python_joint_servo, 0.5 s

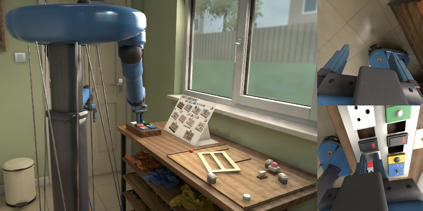R joints -20 38 59 0 -97 -31, 619 -24 82, 0 0 -100, 78 -63 0, 18. L joints 16 20 87 0 -108 -16, 535 350 76, 0 0 -100, 0 -100 0, 94. Torso joints 681. Base. Camera -1050 -772 548, 92 34 -18, 34 -94 2
right.servo_j([-0.341, 0.664, 1.033, 0.002, -1.701, -0.548])
right.gripper.move(0.018)
left.servo_j([0.287, 0.355, 1.526, 0.000, -1.882, -0.287])
left.gripper.move(0.094)
torso.move(0.681)
base.move(0.000, 0.000, 0.000)

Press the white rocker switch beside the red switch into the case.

right.servo_j([-0.339, 0.674, 0.958, 0.003, -1.638, -0.549])
left.servo_j([0.285, 0.361, 1.514, -0.001, -1.878, -0.286])
